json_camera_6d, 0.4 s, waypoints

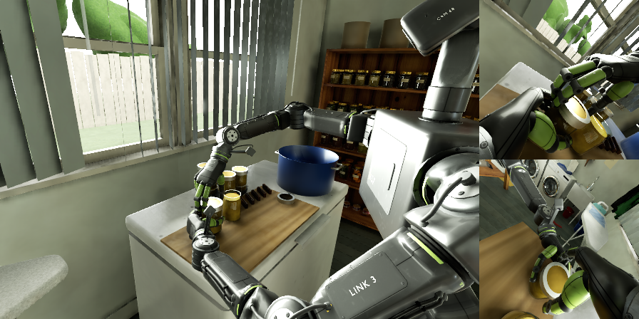R -89 139 826, -4 94 34, -53 27 -80, 85, tips 15 -3 124, 24 97 125, 7 97 125, -10 40 66, -22 39 59. L -92 186 844, 43 -8 90, 89 19 -41, 60, tips 15 -9 124, 21 -84 125, 4 -85 125, -13 -85 122, -28 -81 109. Base. Camera 527, 4 -94 -34
{"right": {"position": [-0.089, 0.139, 0.826], "rotation": [0.846, 0.208, -0.492, -0.533, 0.268, -0.803], "gripper": 0.085, "thumb": [0.015, -0.003, 0.124], "index": [0.024, 0.097, 0.125], "middle": [0.007, 0.097, 0.125], "ring": [-0.010, 0.040, 0.066], "little": [-0.022, 0.039, 0.059]}, "left": {"position": [-0.092, 0.186, 0.844], "rotation": [0.137, -0.980, -0.147, 0.894, 0.187, -0.408], "gripper": 0.060, "thumb": [0.015, -0.009, 0.124], "index": [0.021, -0.084, 0.125], "middle": [0.004, -0.085, 0.125], "ring": [-0.013, -0.085, 0.122], "little": [-0.028, -0.081, 0.109]}, "base": [0.000, 0.000, 0.000]}

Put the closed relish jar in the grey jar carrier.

{"right": {"position": [-0.090, 0.140, 0.827], "rotation": [0.965, -0.046, 0.259, 0.259, 0.338, -0.905], "gripper": 0.081, "thumb": [0.015, 0.001, 0.124], "index": [0.024, 0.093, 0.125], "middle": [0.007, 0.093, 0.125], "ring": [-0.010, 0.040, 0.065], "little": [-0.021, 0.039, 0.058]}, "left": {"position": [-0.092, 0.186, 0.844], "rotation": [0.134, -0.980, -0.149, 0.893, 0.184, -0.410], "gripper": 0.045, "thumb": [0.017, -0.047, 0.116], "index": [0.021, -0.065, 0.123], "middle": [0.005, -0.072, 0.123], "ring": [-0.012, -0.079, 0.122], "little": [-0.028, -0.080, 0.109]}, "base": [0.000, 0.000, 0.000]}
